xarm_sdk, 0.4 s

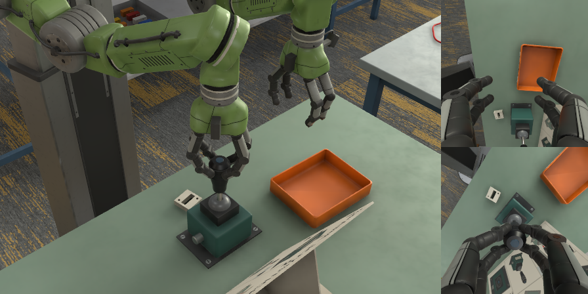R 460 -173 187, 0 0 -100, 89 46 0, 11, tips 20 -12 144, 18 15 145, -18 14 145, -18 -13 144. L 487 70 181, 0 0 -100, 97 -26 0, 75, tips 18 45 147, 18 -45 147, -18 -45 147, -18 45 147. Base. Camera 854 -740 827, -43 62 -65, 82 57 0
right.set_servo_cartesian([460.2, -173.2, 187.2, 179.8, 0.1, 117.5])
right.set_gripper_position(71)
right.move_thumb(20.4, -11.7, 143.6)
right.move_index(18.4, 14.9, 144.7)
right.move_middle(-18.4, 14.0, 144.7)
right.move_ring(-18.4, -13.2, 144.0)
left.set_servo_cartesian([486.7, 69.9, 181.0, 180.0, -0.2, 75.0])
left.set_gripper_position(502)
left.move_thumb(18.4, 45.2, 147.0)
left.move_index(18.4, -45.3, 146.6)
left.move_middle(-18.4, -45.3, 146.6)
left.move_ring(-18.4, 45.3, 146.6)
base.move(0.0, 0.0, 0.0)

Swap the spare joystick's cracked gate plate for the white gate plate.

right.set_servo_cartesian([459.7, -173.3, 189.5, 180.0, 0.1, 166.3])
right.set_gripper_position(0)
right.move_thumb(18.5, 12.4, 129.6)
right.move_index(18.4, -24.4, 119.6)
right.move_middle(-18.4, -24.3, 119.6)
right.move_ring(-18.4, 23.6, 120.0)
left.set_servo_cartesian([486.1, 70.0, 181.2, 179.9, -0.2, 75.0])
left.set_gripper_position(508)
left.move_thumb(18.4, 45.0, 147.0)
left.move_index(18.4, -45.7, 146.6)
left.move_middle(-18.4, -45.7, 146.6)
left.move_ring(-18.4, 45.7, 146.6)
base.move(0.1, -0.1, 0.0)
